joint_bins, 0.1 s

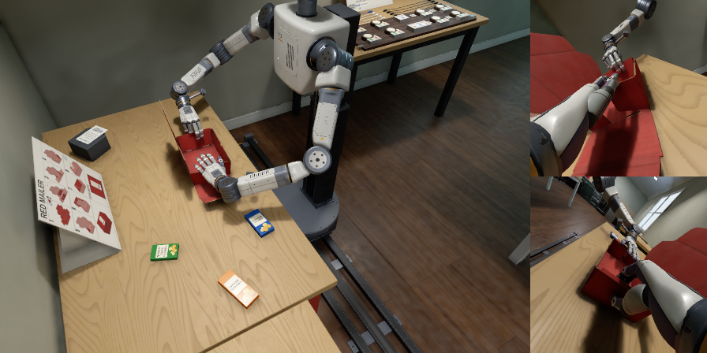R joints 35 43 -52 85 110 -58 -78, 499 -127 52, 2 36 -93, 4 93 36, 14, tips 16 37 123, 24 66 124, 6 66 124, -10 41 57, -22 41 52. L joints 32 34 -46 68 119 -64 -89, 516 117 14, -4 -52 -85, -11 85 -51, 30, tips 56 -103 74, 27 -143 97, 4 -154 102, -18 -145 97, -40 -122 86. Torso joints 751. Base. Camera 803 1123 1041, -32 -63 -71, -88 47 -1

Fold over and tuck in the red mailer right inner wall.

130 128 126 129 124 129 132 1 128 128 128 128 128 128 128 128 128 128 128 128 128 128 128 128 128 128 128 128 128 128 79 126 127 128 128 128 128 128 128 128 128 128 128 128 127 127 128 128 128 128
